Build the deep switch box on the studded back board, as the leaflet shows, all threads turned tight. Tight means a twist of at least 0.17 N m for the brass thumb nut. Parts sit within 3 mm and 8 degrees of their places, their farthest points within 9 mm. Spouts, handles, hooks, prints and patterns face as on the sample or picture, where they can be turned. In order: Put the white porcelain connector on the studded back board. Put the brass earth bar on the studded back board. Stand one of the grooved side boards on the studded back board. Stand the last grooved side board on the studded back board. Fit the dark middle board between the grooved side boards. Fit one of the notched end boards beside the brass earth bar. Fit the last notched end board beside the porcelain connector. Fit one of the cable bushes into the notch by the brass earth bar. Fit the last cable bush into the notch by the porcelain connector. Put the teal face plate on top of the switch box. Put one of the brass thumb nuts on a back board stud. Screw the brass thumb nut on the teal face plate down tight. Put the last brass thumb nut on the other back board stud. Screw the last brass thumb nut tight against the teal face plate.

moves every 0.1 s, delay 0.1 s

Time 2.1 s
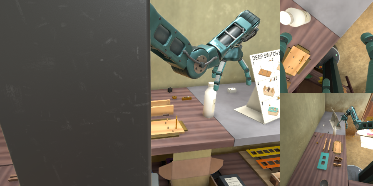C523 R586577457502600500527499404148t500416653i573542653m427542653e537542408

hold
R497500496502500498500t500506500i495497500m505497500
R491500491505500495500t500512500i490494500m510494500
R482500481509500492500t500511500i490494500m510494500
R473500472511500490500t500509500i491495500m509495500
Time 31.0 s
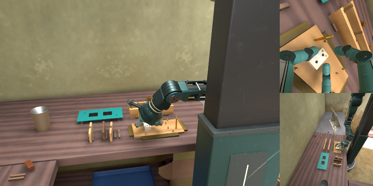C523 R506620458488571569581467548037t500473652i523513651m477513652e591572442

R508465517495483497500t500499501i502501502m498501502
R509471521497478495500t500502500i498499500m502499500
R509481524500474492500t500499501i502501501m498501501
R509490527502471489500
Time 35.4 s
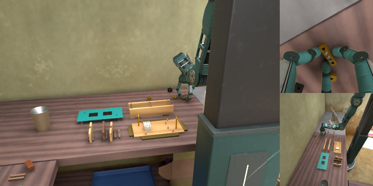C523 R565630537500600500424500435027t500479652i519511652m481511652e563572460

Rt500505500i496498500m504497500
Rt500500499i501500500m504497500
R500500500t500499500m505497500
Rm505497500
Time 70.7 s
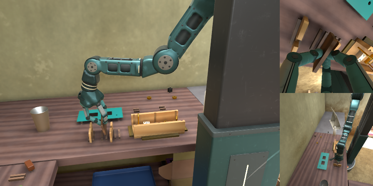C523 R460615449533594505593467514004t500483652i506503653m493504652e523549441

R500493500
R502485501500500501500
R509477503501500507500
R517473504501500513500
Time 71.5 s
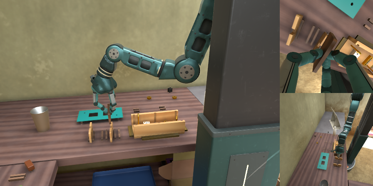C523 R470602452508599508599491513004t500483652i506503653m493504652e546559440

R557499511502500515500
R556500510501500509500
R554501509
R553501507500500498500
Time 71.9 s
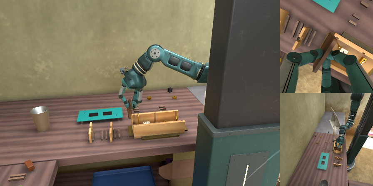C523 R493601457486598510598513513004t500483652i506503653m493504652e579561432

R549504505499500493500
R541509504497500488500
R530513503496500486500
R516513502496500486500
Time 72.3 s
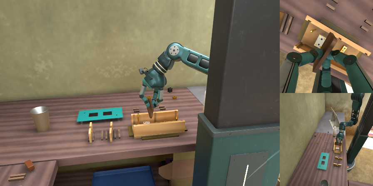C523 R514603459493599508599506513004t500483652i506503653m493504652e590558422

R507510501497500488500
R501505501498500493500
hold
hold
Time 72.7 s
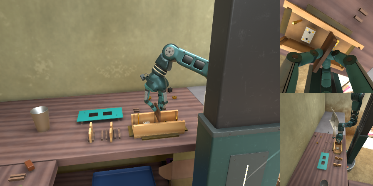C523 R518607459509600503599491513004t500483652i506503653m493504652e586559425

hold
R500500500500500501500
R500501500
R500502500500500501500
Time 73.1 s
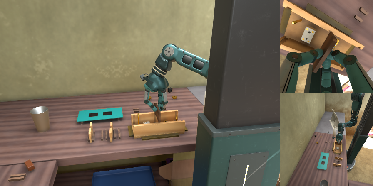C523 R519607459509600503599491513004t500483652i506503653m493504652e585559425

R500502500
R500503500
R500505500
R500505500
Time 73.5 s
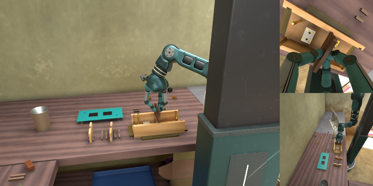C523 R518608459508600503599492513004t500483652i506503653m493504652e586559424

R500503500
hold
R500501500
hold
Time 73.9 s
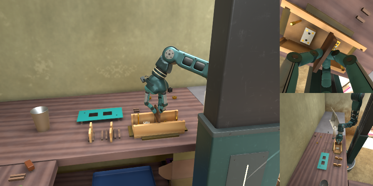C523 R518609459508600503599492513004t500483652i506503653m493504652e586559424

R500500500
hold
R500502500
R500506500
R500512500
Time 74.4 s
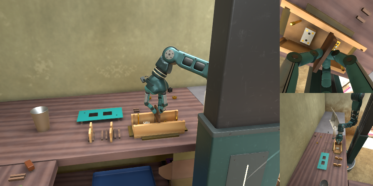C523 R518610459508600503599492513004t500483652i506503653m493504652e586559424

R500517500
R500519500
R500519500
R500514500
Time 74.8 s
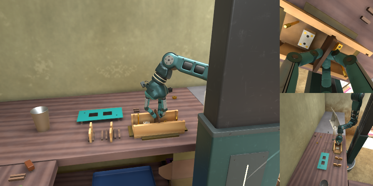C523 R518616459508600503599491513004t500483652i506503653m493504652e586559424

R500509500
R500504500
Rt500507497i491495495m508496496
Rt500502499i497498498m503498498
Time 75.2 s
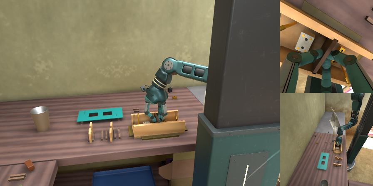C523 R518620459508600503599492513004t500483652i506503653m493504652e586559424

R500500500t500499500i501500500m499500500
Rt500498500i501501500m499501500
Rt500498500i502501500m498501500
Rt500498500i502501500m498501500
Rt500495500i506504500m494504500
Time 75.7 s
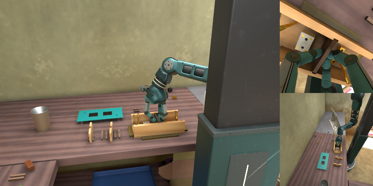C523 R518620459508600503599492513008t500481653i507504653m492505652e586559424

Rt500494500i512507500m491505500
Rt500497500i510506500
Rt500501500i506504500
Rt500503500
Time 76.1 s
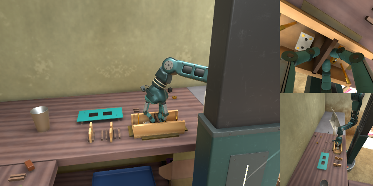C523 R518620459508600503599492513024t500475653i516509653m484509652e586559424

Rt500503500
R500499500
R500493500
R500485500t500498500i502501500m497501501
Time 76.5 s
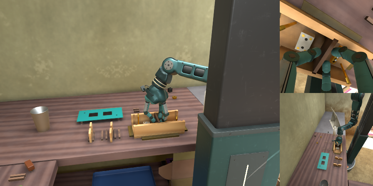C523 R518620459508600503599492513025t500479653i518510653m482510652e586559424

R499474500502496503500
R497466499503491506500m498501500
R495471499504483508500
R491481499506476509500
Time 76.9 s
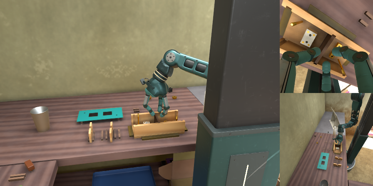C523 R518610459503600506598496519029t500477653i520511653m480511653e588558423

R488491498507470509500
R487497498508467508500
R487501498509466508500
R486501498510466509500
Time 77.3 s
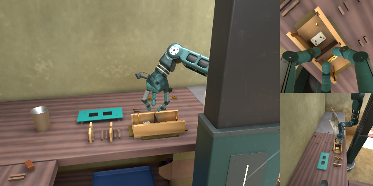C523 R513605459486598514582503557029t500477653i520512653m480511652e587558421

R486500498512467511500
R487500498513467511500
R488501497514468510500
R487501497516468509500
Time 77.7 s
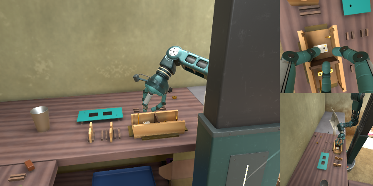C523 R507605458464592518545500589029t500477653i520512653m480511652e586558421

R486500497517469507500
R486500498518469505500
R486500498519470503500
R486500497519471502500
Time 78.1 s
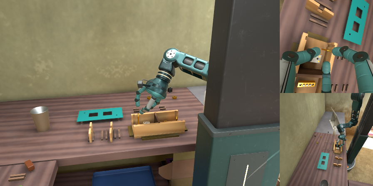C523 R500605457446582518502479598029t500477653i520512653m480511652e584559424

R486500496519471501500
R485500497520472500500
R485500497520473499500
R485500496520473498500
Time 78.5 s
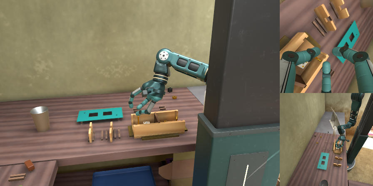C523 R494605455437576516464453581029t500477653i520512653m480511652e582560429

R486500496520473497500
R486500496521473497500
R486500496521473496500
R486500496521473496500
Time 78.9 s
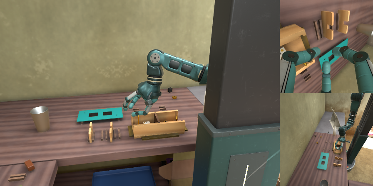C523 R488605453434574513437436543029t500477653i520512653m480511652e577561433

R485499496520474495500
R485500496519474494500
R484499495519473493500
R485500495519473491500
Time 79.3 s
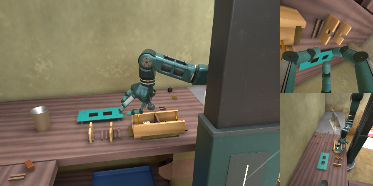C523 R482605452435575509424435495029t500477653i520512653m480511652e570562436

R485500495518472489500
R485500495517471486500
R484505495515471482500
R483513494514470478500
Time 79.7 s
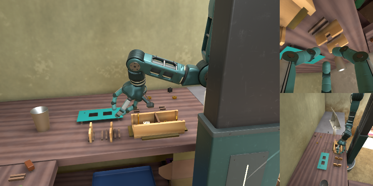C523 R476605449444583504428454449029t500477653i520512653m480511652e560561437

R484520495510471475500
R485523495507473472500
R489517497503480473500
R493509498501487476500
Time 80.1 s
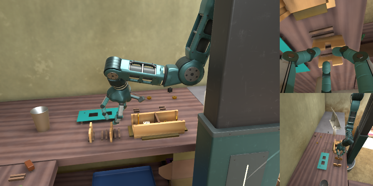C523 R470613447476597501446488416029t500477653i520512653m480511652e540557435

R497503499500494485500
R499500499500498494500
hold
hold
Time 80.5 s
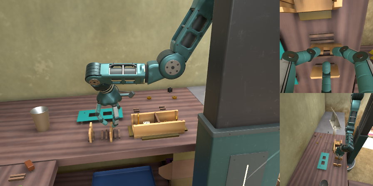C523 R468615446500600500456500410029t500477653i520512653m480511652e526551434

R502501500
R502502500499500500500
R501506500
R501511500
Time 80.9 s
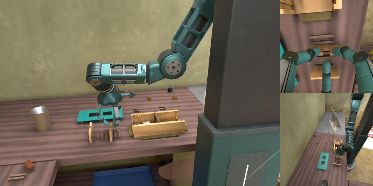C523 R469616446499600500456500410029t500477653i520512653m480511652e527552434

R501519500
R500525500t500503500i497498500m502499500
R500523500t500505500i495497500m504498500
R500516500t500505500
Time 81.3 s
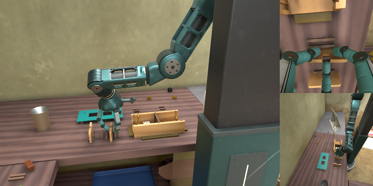C523 R469623446500600500456499410029t500477653i520511653m480511652e526551434

R500507500t500505500i495497500m504498500
R500502500t500505500i495497500m504498500
Rt500505500i495497500m504498500
Rt500505500i495497500m504498500
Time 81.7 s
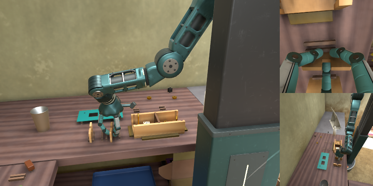C523 R469627446499600500456499410017t500484653i514508653m485509652e525550434

Rt500505500i495497499m502499500
Rt500506500i494497499m500500499
Rt500506499i494496499m500500499
Rt500502499i494497499
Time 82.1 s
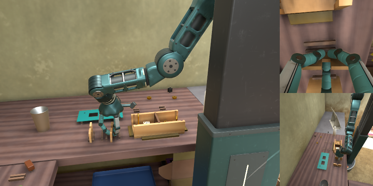C523 R469627446499600500456499410009t500489653i510506653m485508653e525550434

Rt500503498i496498497m505497498
Rt500506497i493496495m510494496
R500497500t500509495i489494492m514492493
R500493500
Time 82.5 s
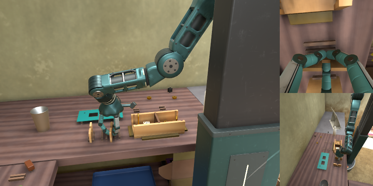C523 R469627446499600500456499410006t500491652i507504652m485509653e525550434

R500488500
R500485500
R500486500
R500491500
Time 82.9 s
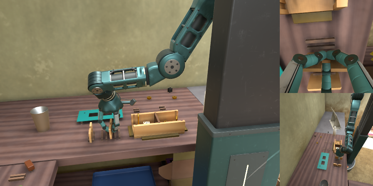C523 R469623446499600500456499410004t500492652i506504652m486508652e526551434

R500495500
hold
hold
hold
